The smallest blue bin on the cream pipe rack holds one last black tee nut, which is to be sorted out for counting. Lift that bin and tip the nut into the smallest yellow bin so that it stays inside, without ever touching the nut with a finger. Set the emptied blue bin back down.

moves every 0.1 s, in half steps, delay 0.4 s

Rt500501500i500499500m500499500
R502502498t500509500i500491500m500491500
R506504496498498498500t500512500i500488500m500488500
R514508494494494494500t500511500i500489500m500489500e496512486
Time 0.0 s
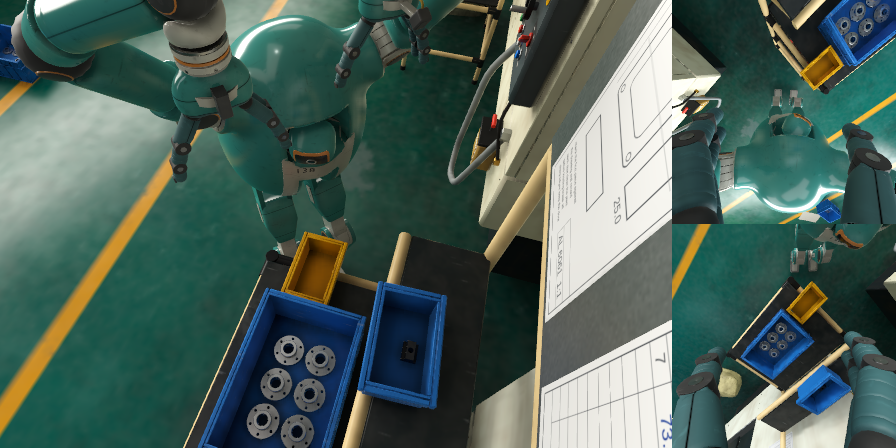C557 R465610349501600500589499546127t500425646i512573647m488573647e406588378 L519610397500600500412500453126t500575645i512426647m488426647e565586445

R520512489492490492500t500508499i500490499m500490499e493518478
R526518485488488490500t500507500i500489500m500489500e493520476
R534522483486486486500t500506500i500489500m500489500e490518482
R539528479484482484500t500506500i500488500m500488500e489522480
R543528477482480482500t500507500i500489500m500489500e487526476
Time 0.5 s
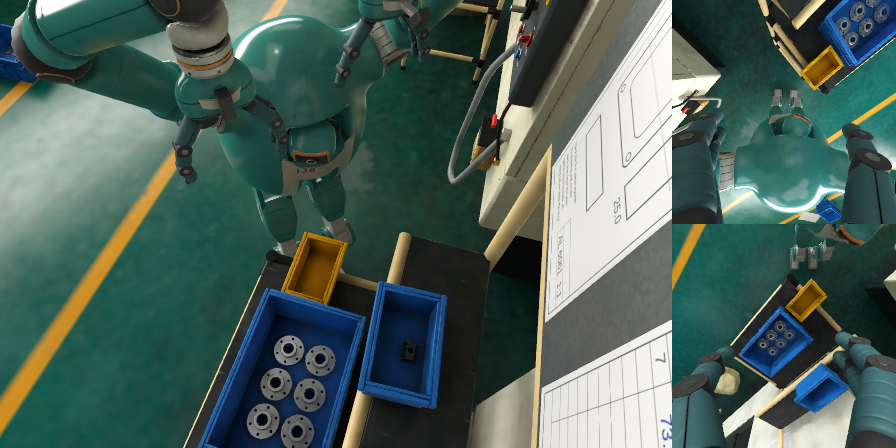C557 R467612348504600497587498549107t500437646i512561647m488561647e406591375 L519610397500600500412500453126t500575645i512426647m488426647e565586445

R545530475481478480500t500507500i500490500m500490500e487526476
R547530475479478481500t500508500i500495500m500495500e487528476
R547532475479480481500t500509500i500497500m500497500e489530476
R547530475479480481500t500509500
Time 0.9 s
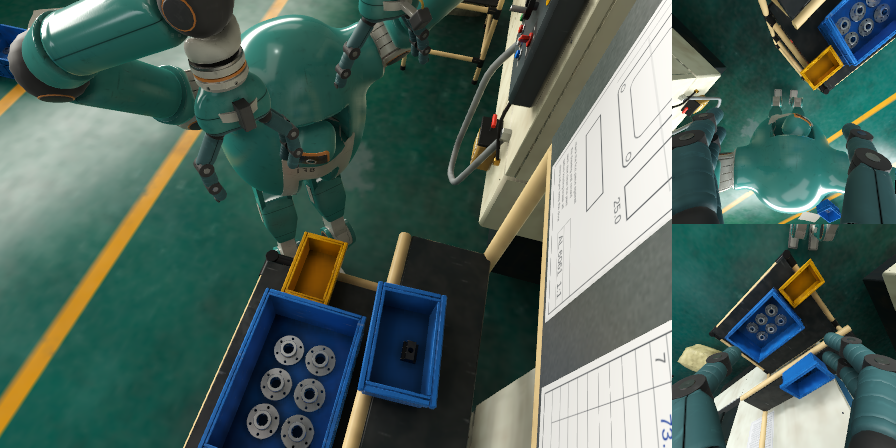C557 R475617343514598487580496559087t500445646i512548647m488548647e404595371 L519610397500600500412500453126t500575645i512426647m488426647e565586445

R547530475479478481500t500504500i500493499m500493499
R545530475479478481500t500500499i500499500m500499500
R545532475479478481500t500505500i500496500m500496500
R547532475481478480500t500502500i500502500m500502500
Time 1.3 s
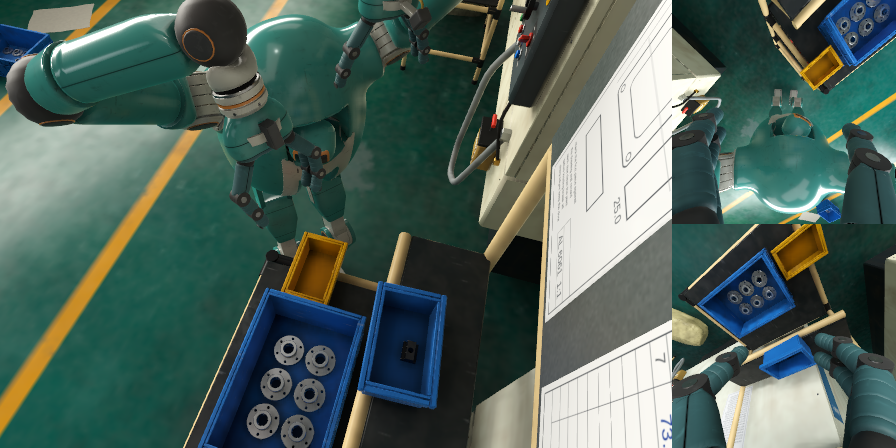C557 R486624337531592475569496572071t500454646i512541647m488541647e401601366 L519610397500600500412500453126t500575645i512426647m488426647e565586445

R547532473482480482500i500502500m500502500
R547532473480480483500
R543532475481480480500
R539528477484482482500
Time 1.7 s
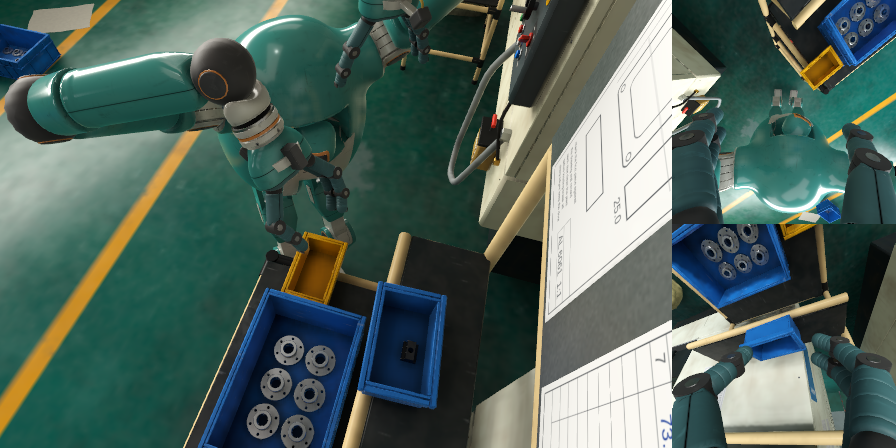C557 R497630331548582468556499583063t500458646i512538647m488538647e399607363 L519610397500600500412500453126t500575645i512426647m488426647e565586445

R533522481484484486500
R528518485488488488500
R520514489492492490500
R514510492494494494500
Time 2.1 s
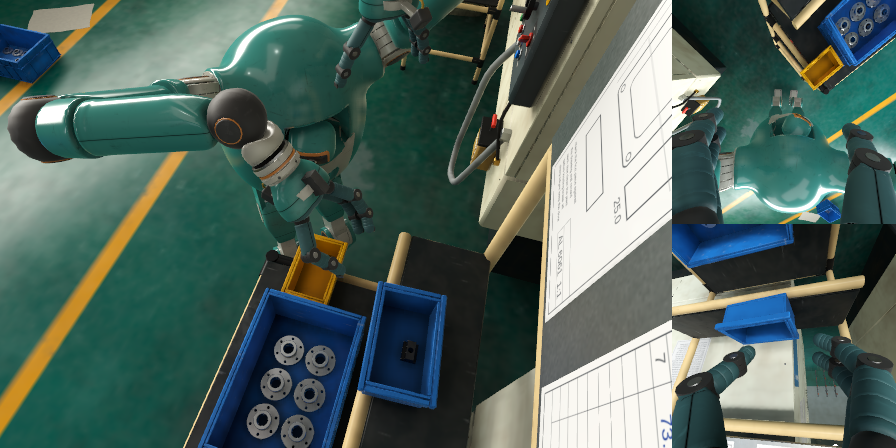C557 R507637325564569466543505590064t500459646i512540647m488540647e398612359 L519610397500600500412500453126t500575645i512426647m488426647e565586445

R508504494496496498500
hold
R500500500
hold
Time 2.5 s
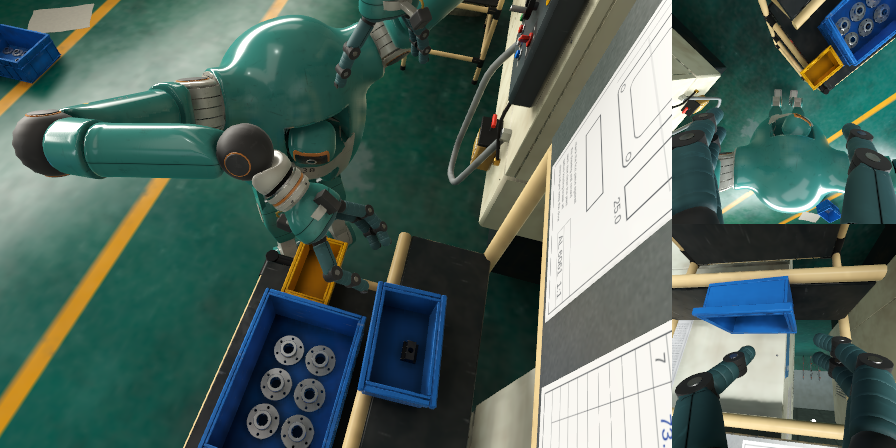C557 R513640322572561466536510593064t500459646i512540647m488540647e399615357 L519610397500600500412500453126t500575645i512426647m488426647e565586445

Rt500501500i500499500m500499500
R504502500t500509500i500491500m500491500
R512506498t500512500i500488500m500488500
R524514495500500498500t500512500i500488500m500488500
R534522493t500501500i500499500m500499500e532494491
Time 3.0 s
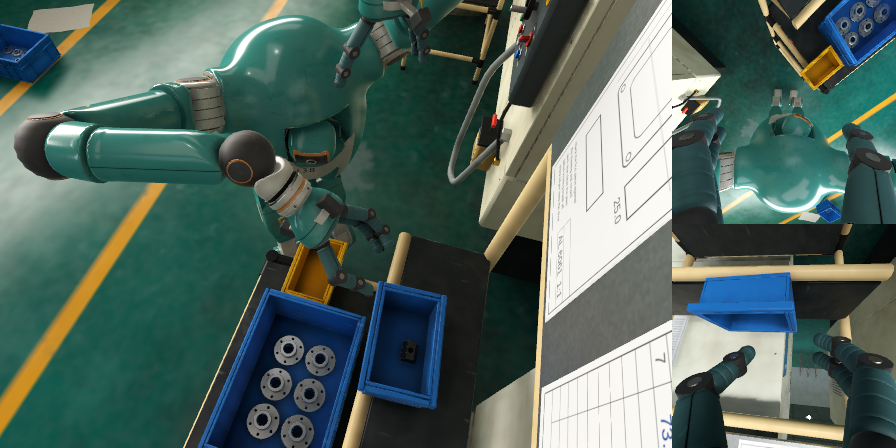C557 R514641322572561466535511593064t500459646i512540647m488540647e399615357 L519610397500600500412500453126t500575645i512426647m488426647e565586445

R544528491t500509498i500493499m500493499
R552530489500502500500t500505500i500496500m500496500
R550534489t500509498i500493499m500493499
R544534491t500518494i500486496m500486496
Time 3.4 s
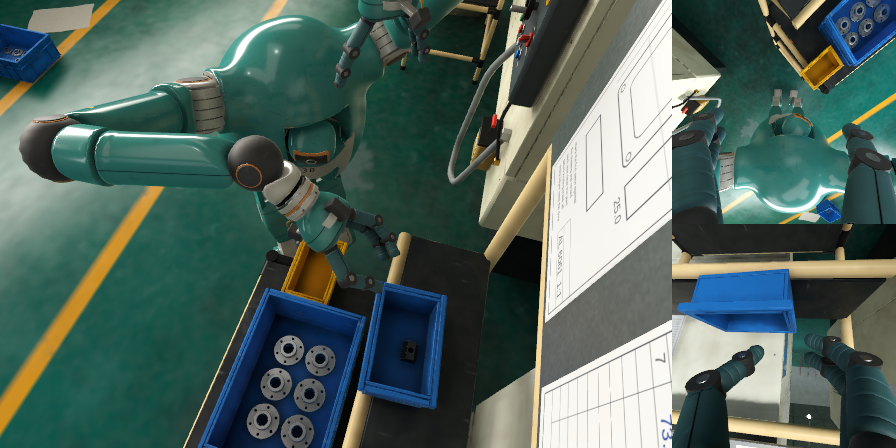C557 R518644321573560466535510593042t500470646i512529647m488529647e403615355 L519610397500600500412500453126t500575645i512426647m488426647e565586445

R534534493t500504499i500497499m500497499
R522534493t500497502i500501501m500501501
R514532496t500497504i500500503m500500503
R510528496i500499502m500499502
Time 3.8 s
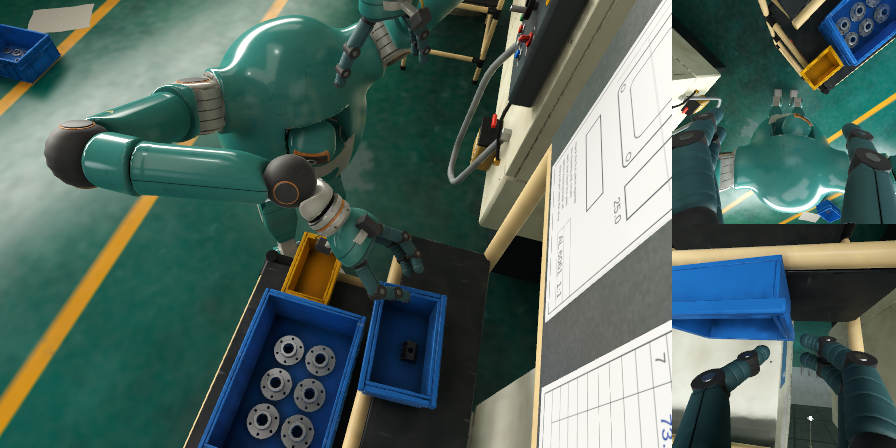C557 R529651319572560466535510593026t500480644i512522646m488522646e413615352 L519610397500600500412500453126t500575645i512426647m488426647e565586445

R508520498t500504500i500496500m500496500
R504514498t500505500i500494500m500494500
R502508500t500505500i500494500m500494500
Rt500505500i500495500m500495500
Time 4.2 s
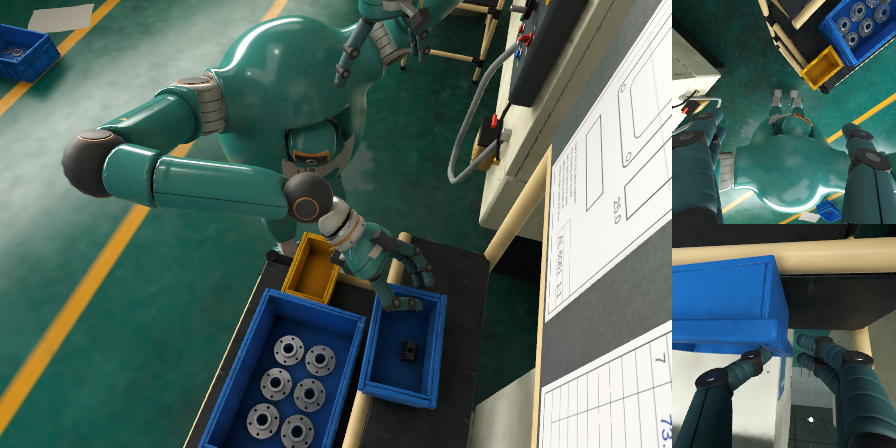C557 R533658317572560466535510593023t500481646i512520647m488520647e417617350 L519610397500600500412500453126t500575645i512426647m488426647e565586445

R500500500t500505500i500494500m500494500
Rt500500499i500494500m500499500
Rt500499500
Ri500494500
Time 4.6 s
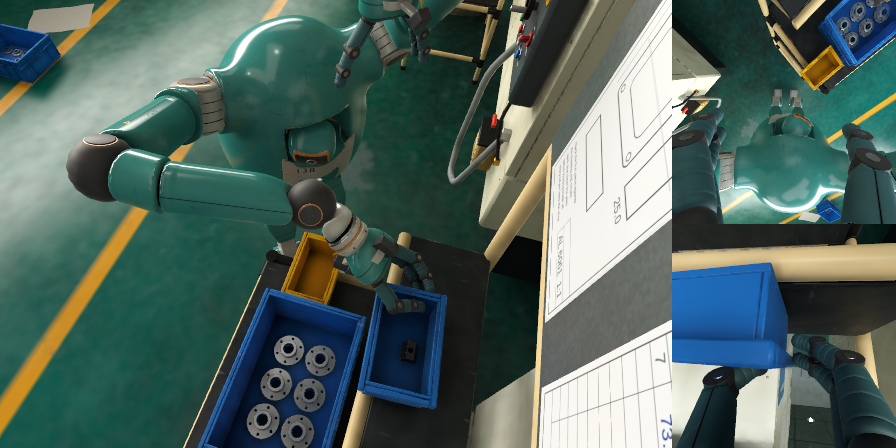C557 R534660317572560466535510593013t500486646i512515647m488515647e418618349 L519610397500600500412500453126t500575645i512426647m488426647e565586445

Ri500494500
Rt500508497i500495498m500493498
Rt500518492i500489494m500485494
Rt500527485i500483489m500478489
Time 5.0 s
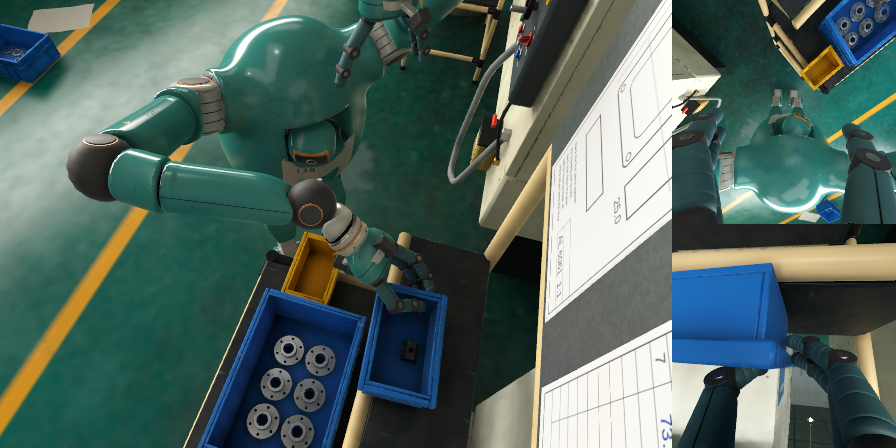C557 R534660317572560466535510593010t500485646i512509647m488515647e418618349 L519610397500600500412500453126t500575645i512426647m488426647e565586445

R500496500t500527485i500482490m500477489
R498490502498500500500i500482490m500476489
R496480506494500502500m500477489
R496470508492500502500
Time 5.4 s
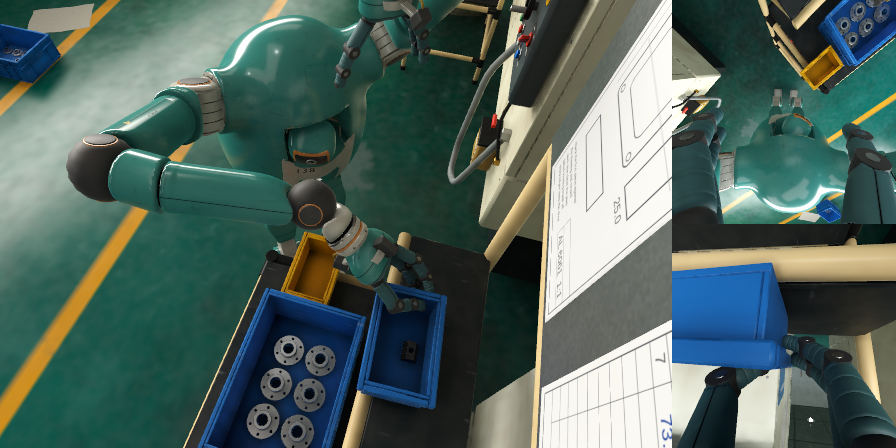C557 R533660317572560466535510593005t500488645i512505645m488513647e418618349 L519610397500600500412500453126t500575645i512426647m488426647e565586445

R496464510490500502500m500478490e498476512
R494462510490500504500
R496468508492500504500
R496482504494500504500
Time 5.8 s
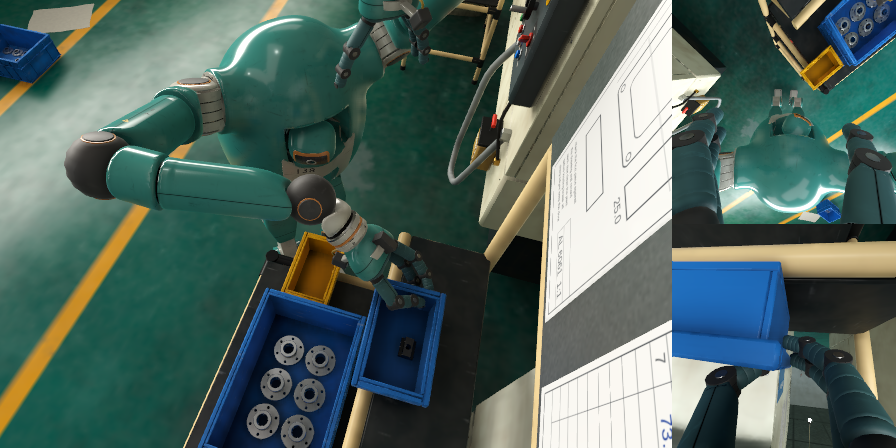C557 R533656318572560464535514593004t500488645i512505645m488512646e417617350 L519610397500600500412500453126t500575645i512426647m488426647e565586445

R498486502
hold
R500498500498500500500
hold
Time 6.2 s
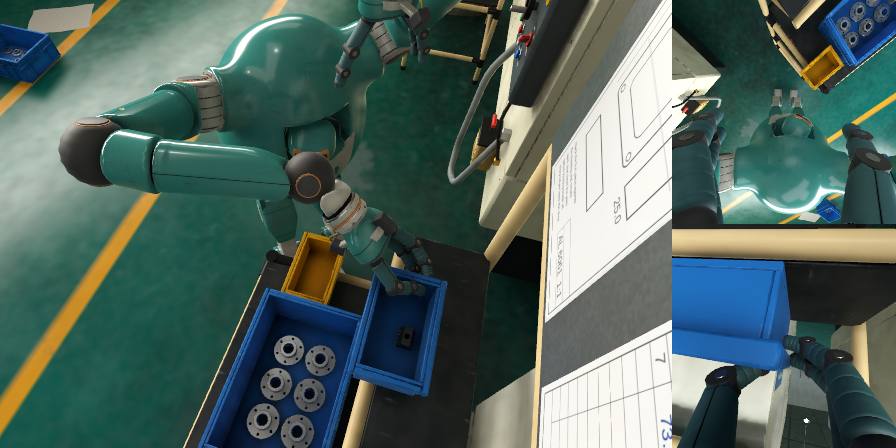C557 R532650320570559461535520592004t500488645i512505645m488512646e417613352 L519610397500600500412500453126t500575645i512426647m488426647e565585445

R500500500
R496498504502502500500
R492492512506502502500
R485484522514504502500
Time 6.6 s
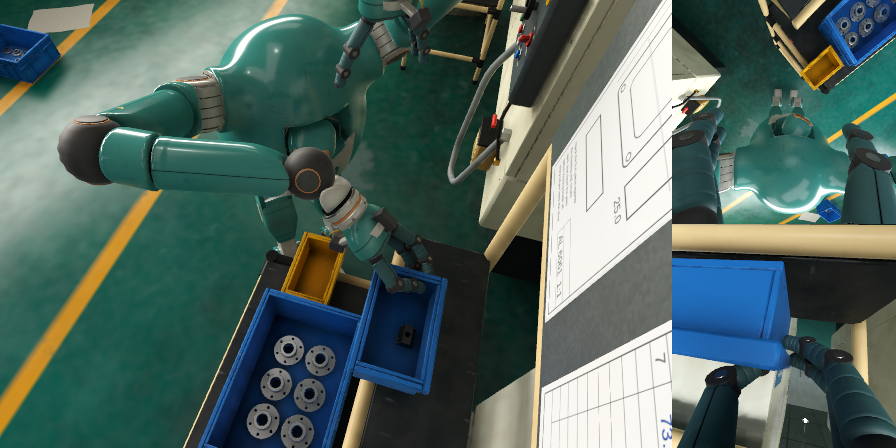C557 R532649320570559460535520592004t500488645i512505645m488512646e417612353 L519610397500600500412500453126t500575645i512426647m488426647e565585445

R477476531522506501500
R469470541530508503500
R461464549536510505500
R457460555540512507500
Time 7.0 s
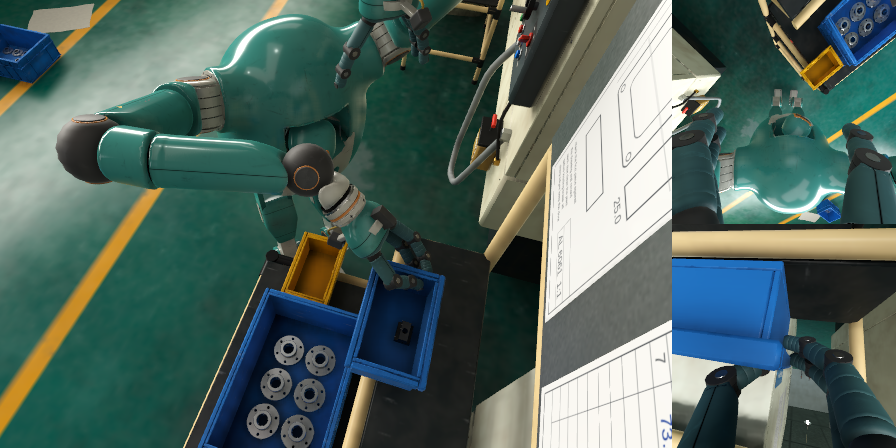C557 R530648322569562463536515592004t500488645i512505645m488512646e416612353 L519610397500600500412500453126t500575645i512426647m488426647e565585445

R455460555542510509500
R455466555542510509500
R459476553542510507500e484488514
R465492551542512509500
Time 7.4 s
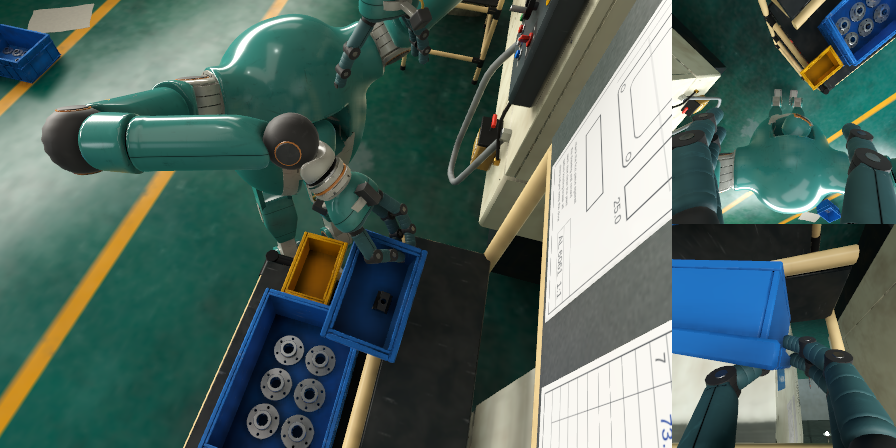C557 R522640333565572476543491590004t500488645i512505645m488512646e411609356 L519610397500600500412500453126t500575645i512426647m488426647e565585445

R473506551542512509500
R481518551542510507500
R485536544544510509500
R487546538544510509500
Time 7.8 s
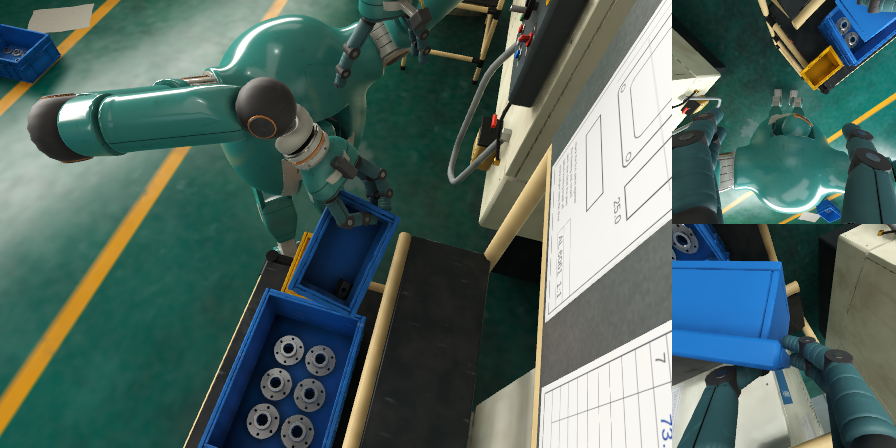C557 R513636345560580496552465578004t500488645i512505645m488512646e407608359 L519610397500600500412500453126t500575645i512426647m488426647e565586445

R489554534542512509500t500527485i500483491
R491558530542512509500
R491560528542510509500
R491564526542510507500
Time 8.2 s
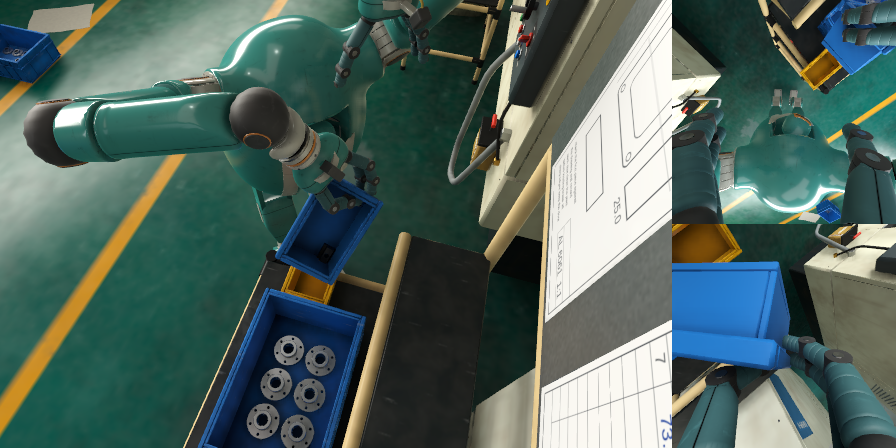C557 R509644357556580521561443556004t500487645i512505645m488512646e405611357 L519610397500600500412500453126t500575645i512426647m488426647e565586445

R491568524542510507500
R491564520538510507500
R492556516532508507500
R494542512524506505500
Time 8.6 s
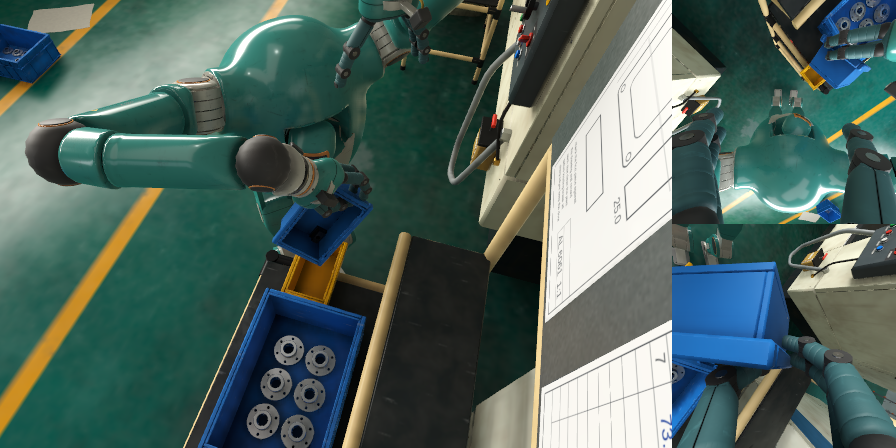C557 R508656363554574539567434533004t500488645i512504645m488512646e403618354 L519610397500600500412500453126t500575645i512426647m488426647e565586445

R496528510518504504500
R498514506510502504500i500485492m500477488
hold
R500500500
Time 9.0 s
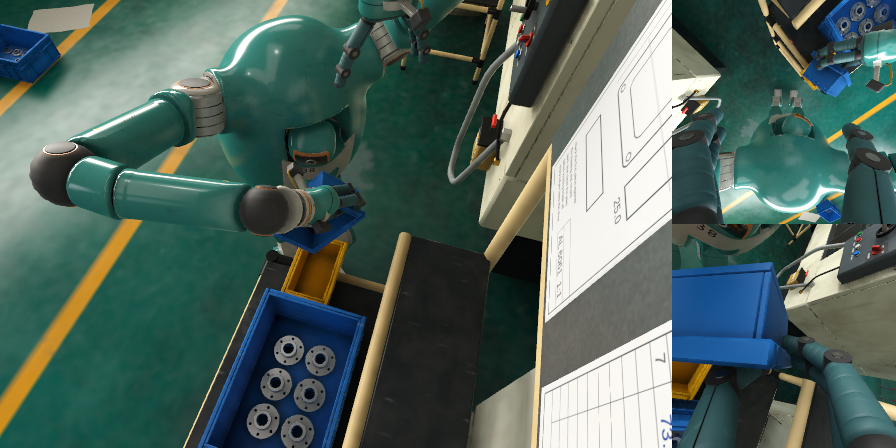C557 R506669367554565553571431512004t500488645i512504645m488513647e401625351 L519610397500600500412500453126t500575645i512426647m488426647e565586445

hold
hold
R500500496504500500500
R500504490508502500500
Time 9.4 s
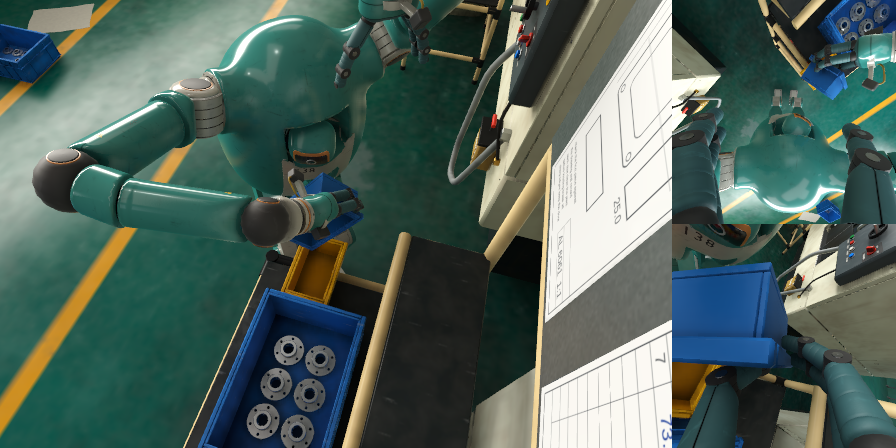C557 R506670368554563555572431508004t500488645i512504645m488513646e401626350 L519610397500600500412500453126t500575645i512426647m488426647e565586445

R500510482512502500500
R499518472518502498500
R499522464526506497500
R499526458530508497500e504534488
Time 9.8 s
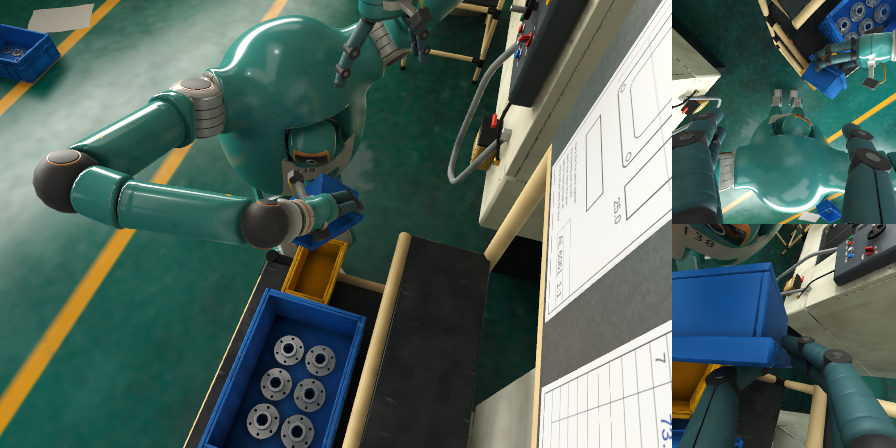C557 R506671367555562557572431506004t500488645i512504645m488513646e401627350 L519610397500600500412500453126t500575645i512426647m488426647e565586445

R497528456532508497500e510538486
R495528458532508497500e510542486
R495530460532508497500e508542488
R493524462532508497500
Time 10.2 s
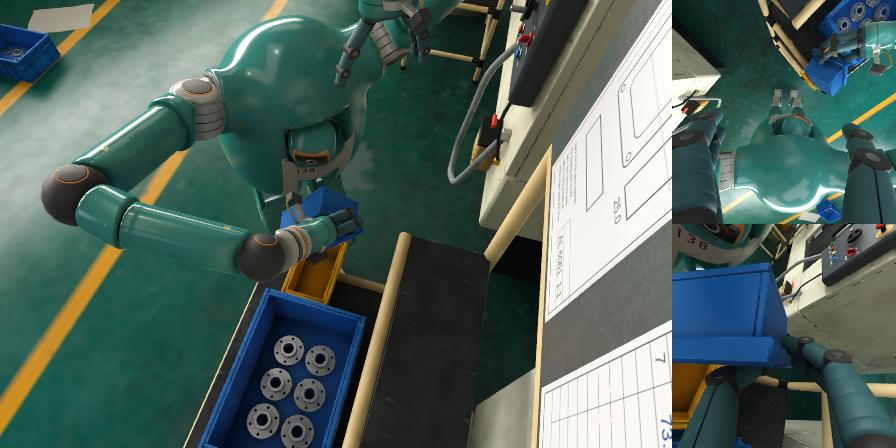C557 R505676360559550564570429491004t500488645i512504645m488513646e402634347 L519610397500600500412500453126t500575645i512426647m488426647e565586445

R493524464532510497500
R493524464532510497500
R491520468528508497500i500486493m500475488
R493516472526506497500
